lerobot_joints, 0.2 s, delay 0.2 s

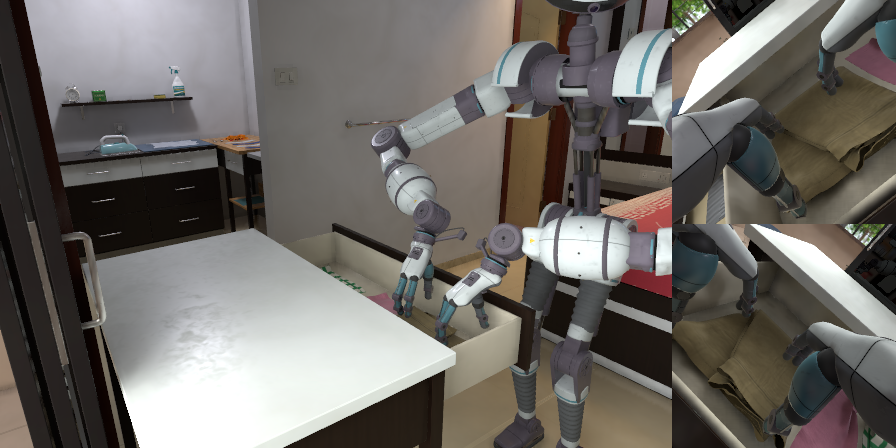R joints 62 49 -91 114 18 -57 71, 544 -115 767, -4 0 -100, 97 26 -4, 100, tips 21 -3 153, 30 118 155, 5 118 155. L joints 49 41 -75 112 16 -67 66, 549 62 763, -5 0 -100, -98 18 5, 115, tips 21 10 153, 30 -126 155, 6 -126 155. Torso joints 547. Base. Camera 1387 784 1394, -51 -80 -30, -84 55 -3
{"right_j1.pos": 62.0, "right_j2.pos": 49.0, "right_j3.pos": -91.3, "right_j4.pos": 113.9, "right_j5.pos": 18.0, "right_j6.pos": -56.9, "right_j7.pos": 71.0, "right_grip.pos": 84, "right_thumb_x.pos": 21.2, "right_thumb_y.pos": -2.6, "right_thumb_z.pos": 153.5, "right_index_x.pos": 30.1, "right_index_y.pos": 117.6, "right_index_z.pos": 154.8, "right_middle_x.pos": 5.3, "right_middle_y.pos": 118.2, "right_middle_z.pos": 154.7, "left_j1.pos": 49.2, "left_j2.pos": 40.9, "left_j3.pos": -75.5, "left_j4.pos": 111.8, "left_j5.pos": 15.5, "left_j6.pos": -67.2, "left_j7.pos": 66.0, "left_grip.pos": 97, "left_thumb_x.pos": 20.9, "left_thumb_y.pos": 9.7, "left_thumb_z.pos": 153.0, "left_index_x.pos": 30.1, "left_index_y.pos": -125.7, "left_index_z.pos": 154.6, "left_middle_x.pos": 5.7, "left_middle_y.pos": -125.9, "left_middle_z.pos": 154.7, "t1.pos": 547.0, "forward.pos": 0.0, "left.pos": 0.0, "turn_left.pos": 0.0}

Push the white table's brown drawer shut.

{"right_j1.pos": 63.8, "right_j2.pos": 50.7, "right_j3.pos": -90.5, "right_j4.pos": 116.8, "right_j5.pos": 20.8, "right_j6.pos": -58.6, "right_j7.pos": 69.7, "right_grip.pos": 84, "right_thumb_x.pos": 21.3, "right_thumb_y.pos": -2.1, "right_thumb_z.pos": 153.5, "right_index_x.pos": 30.0, "right_index_y.pos": 117.6, "right_index_z.pos": 154.7, "right_middle_x.pos": 5.4, "right_middle_y.pos": 117.8, "right_middle_z.pos": 154.7, "left_j1.pos": 51.0, "left_j2.pos": 41.7, "left_j3.pos": -75.3, "left_j4.pos": 114.7, "left_j5.pos": 16.9, "left_j6.pos": -69.6, "left_j7.pos": 66.2, "left_grip.pos": 96, "left_thumb_x.pos": 21.0, "left_thumb_y.pos": 9.7, "left_thumb_z.pos": 153.2, "left_index_x.pos": 30.0, "left_index_y.pos": -125.7, "left_index_z.pos": 154.7, "left_middle_x.pos": 5.8, "left_middle_y.pos": -126.1, "left_middle_z.pos": 154.7, "t1.pos": 547.1, "forward.pos": -0.2, "left.pos": 0.1, "turn_left.pos": 0.0}
